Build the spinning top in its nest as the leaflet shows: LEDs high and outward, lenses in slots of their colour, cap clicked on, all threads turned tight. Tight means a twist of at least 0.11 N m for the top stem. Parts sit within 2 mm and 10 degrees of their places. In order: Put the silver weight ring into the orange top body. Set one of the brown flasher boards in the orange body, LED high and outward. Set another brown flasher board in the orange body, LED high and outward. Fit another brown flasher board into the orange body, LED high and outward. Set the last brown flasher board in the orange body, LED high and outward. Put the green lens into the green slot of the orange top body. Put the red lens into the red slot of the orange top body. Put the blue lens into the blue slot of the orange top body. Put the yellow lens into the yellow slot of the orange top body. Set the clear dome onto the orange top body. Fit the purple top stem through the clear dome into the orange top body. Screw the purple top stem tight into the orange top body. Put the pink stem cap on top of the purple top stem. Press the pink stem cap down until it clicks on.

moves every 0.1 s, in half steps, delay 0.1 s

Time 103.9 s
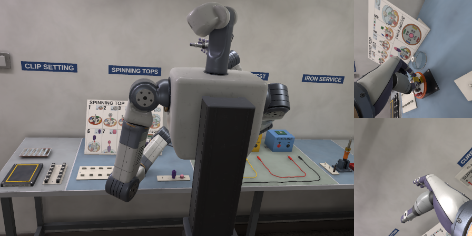C521 R526539622408488538539492592096t515488623i521606624m504606625r487607622l472604602e603618573 L472678578454589496520506402006t515469625i515439626m507456572r490459564l479461558e464653483

L500508500
L500508500500502500500
L500506500
L500504500
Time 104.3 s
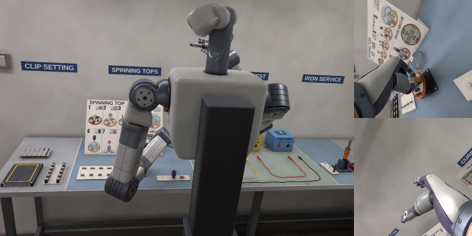C521 R526539622408488538539492592096t515488623i521606624m504606625r487607622l472604602e603618573 L472679578454589497519506402006t515469625i515439626m507456572r490459564l479461558e463653482

L500504500
hold
hold
hold
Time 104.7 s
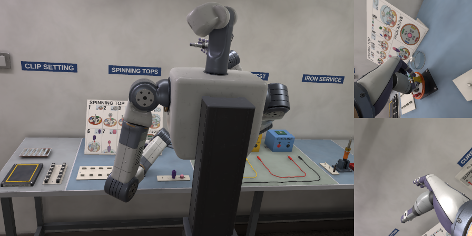C521 R526539622408488538539492592096t515488623i521606624m504606625r487607622l472604602e603618573 L472680578454589497519506402006t515469625i515439626m507456572r490459564l479461558e463653482

hold
L500502500
L500504500
L500506500
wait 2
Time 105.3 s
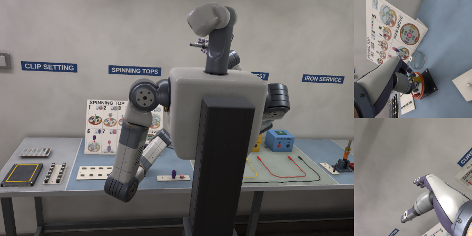C521 R526539622408488538539492592096t515488623i521606624m504606625r487607622l472604602e603618573 L472680578454589497519506402006t515469625i515439626m507456572r490459564l479461558e463653482

hold
L500504500
L500506500
L500506500
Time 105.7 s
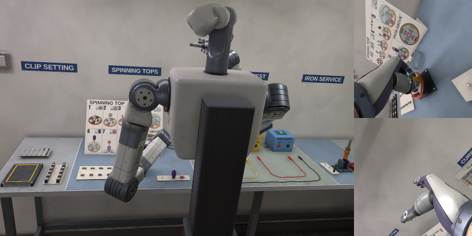C521 R526539622408488538539492592096t515488623i521606624m504606625r487607622l472604602e603618573 L472681578454589497519506402006t515469625i515439626m507456572r490459564l479461558e463653482

hold
L500502500
hold
hold
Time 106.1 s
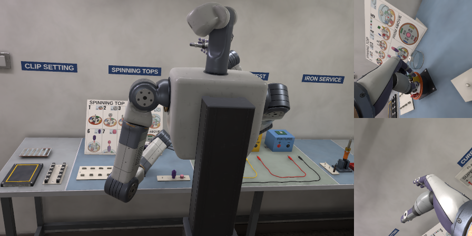C521 R526539622408488538539492592096t515488623i521606624m504606625r487607622l472604602e603618573 L472682578454589497519506402006t515469625i515439626m507456572r490459564l479461558e463653482

hold
Lt500499500i500502500
Lt500501500i500501500
Lt500502500i500498500
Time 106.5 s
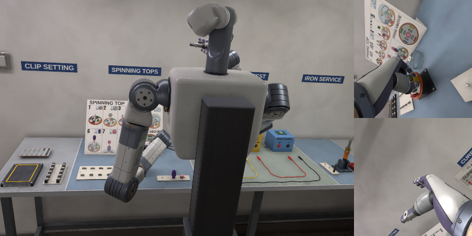C521 R526539622408488538539492592096t515488623i521606624m504606625r487607622l472604602e603618573 L472682578454589497519506402007t515470625i515439626m507456572r490459564l479461558e463653482

Lt500504500i499496500
Lt500509500i499488499m500500501r500500501
Lt501507500i500490499m500500502l500500501
Lt500504499i500494499r500500502
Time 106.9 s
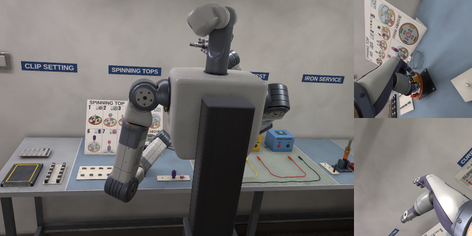C521 R526539622408488538539492592096t515488623i521606624m504606625r487607622l472604602e603618573 L472682578454589497519506402017t514476625i515432626m507456572r490459564l479461558e463653482

hold
Lm499500501
Lt500499500
L500492500
